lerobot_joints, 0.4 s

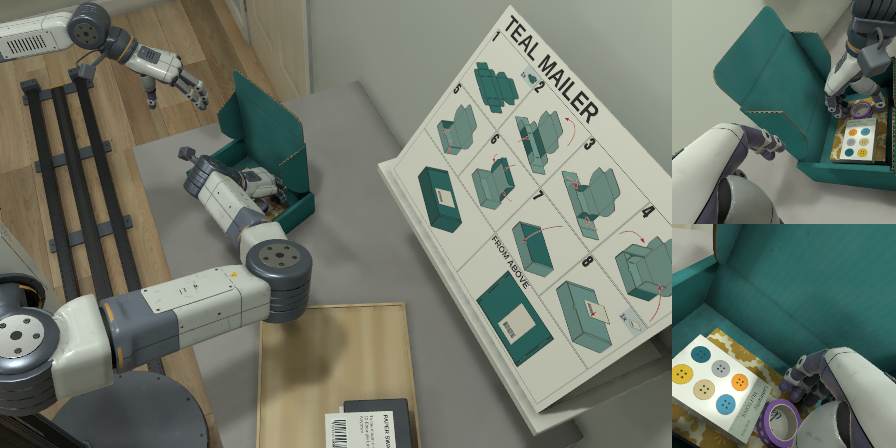R joints 73 15 -104 91 33 -70 92, 557 23 29, 0 0 -100, 100 4 0, 58, tips 15 11 124, 21 86 125, 4 83 125, -13 84 121, -28 86 110. L joints 42 65 -44 108 88 -52 -20, 537 249 179, 11 -13 -98, -64 75 -18, 96, tips 15 12 123, 23 -105 124, 6 -106 126, -10 -41 66, -21 -39 60. Torso joints 746. Base. Camera 170 -659 1096, 37 41 -83, 74 -67 0
{"right_j1.pos": 72.7, "right_j2.pos": 15.0, "right_j3.pos": -103.6, "right_j4.pos": 91.4, "right_j5.pos": 33.0, "right_j6.pos": -69.5, "right_j7.pos": 91.7, "right_grip.pos": 60, "right_thumb_x.pos": 15.0, "right_thumb_y.pos": 11.2, "right_thumb_z.pos": 124.2, "right_index_x.pos": 20.8, "right_index_y.pos": 85.5, "right_index_z.pos": 125.4, "right_middle_x.pos": 4.5, "right_middle_y.pos": 82.6, "right_middle_z.pos": 124.9, "right_ring_x.pos": -12.8, "right_ring_y.pos": 84.4, "right_ring_z.pos": 121.2, "right_little_x.pos": -28.2, "right_little_y.pos": 86.0, "right_little_z.pos": 109.6, "left_j1.pos": 42.4, "left_j2.pos": 64.8, "left_j3.pos": -43.8, "left_j4.pos": 107.8, "left_j5.pos": 87.5, "left_j6.pos": -51.7, "left_j7.pos": -19.9, "left_grip.pos": 100, "left_thumb_x.pos": 15.2, "left_thumb_y.pos": 12.1, "left_thumb_z.pos": 122.8, "left_index_x.pos": 23.4, "left_index_y.pos": -105.5, "left_index_z.pos": 124.1, "left_middle_x.pos": 6.4, "left_middle_y.pos": -106.1, "left_middle_z.pos": 125.7, "left_ring_x.pos": -9.6, "left_ring_y.pos": -40.6, "left_ring_z.pos": 66.3, "left_little_x.pos": -21.4, "left_little_y.pos": -38.7, "left_little_z.pos": 59.8, "t1.pos": 746.1, "forward.pos": 0.0, "left.pos": 0.0, "turn_left.pos": 0.0}

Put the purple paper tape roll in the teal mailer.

{"right_j1.pos": 73.5, "right_j2.pos": 15.2, "right_j3.pos": -103.0, "right_j4.pos": 92.2, "right_j5.pos": 34.1, "right_j6.pos": -70.9, "right_j7.pos": 91.3, "right_grip.pos": 58, "right_thumb_x.pos": 14.8, "right_thumb_y.pos": 10.9, "right_thumb_z.pos": 124.5, "right_index_x.pos": 20.8, "right_index_y.pos": 83.5, "right_index_z.pos": 125.3, "right_middle_x.pos": 4.5, "right_middle_y.pos": 82.8, "right_middle_z.pos": 124.9, "right_ring_x.pos": -12.8, "right_ring_y.pos": 84.4, "right_ring_z.pos": 121.2, "right_little_x.pos": -27.8, "right_little_y.pos": 85.6, "right_little_z.pos": 109.6, "left_j1.pos": 42.4, "left_j2.pos": 64.9, "left_j3.pos": -43.8, "left_j4.pos": 107.9, "left_j5.pos": 87.5, "left_j6.pos": -51.7, "left_j7.pos": -19.8, "left_grip.pos": 100, "left_thumb_x.pos": 15.2, "left_thumb_y.pos": 12.0, "left_thumb_z.pos": 122.8, "left_index_x.pos": 23.4, "left_index_y.pos": -105.6, "left_index_z.pos": 124.1, "left_middle_x.pos": 7.0, "left_middle_y.pos": -105.9, "left_middle_z.pos": 125.9, "left_ring_x.pos": -9.7, "left_ring_y.pos": -40.6, "left_ring_z.pos": 66.4, "left_little_x.pos": -21.2, "left_little_y.pos": -38.6, "left_little_z.pos": 59.8, "t1.pos": 746.0, "forward.pos": 0.0, "left.pos": 0.0, "turn_left.pos": 0.0}
